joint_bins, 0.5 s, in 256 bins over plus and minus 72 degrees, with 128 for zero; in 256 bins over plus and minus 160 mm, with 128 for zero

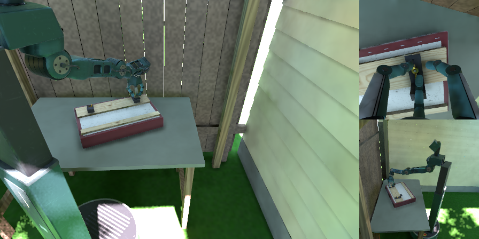R joints -4 61 23 39 -89 77, 644 109 110, 5 0 -100, 24 -97 1, 31, tips 0 -23 152, 22 13 152, -19 11 151. Torso joints 689. Base. Camera -319 -678 819, 73 35 -59, 46 -89 5

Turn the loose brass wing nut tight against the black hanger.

127 134 122 125 119 111 71 128 121 130 128 128 128 127 129 129 128 128 128 128
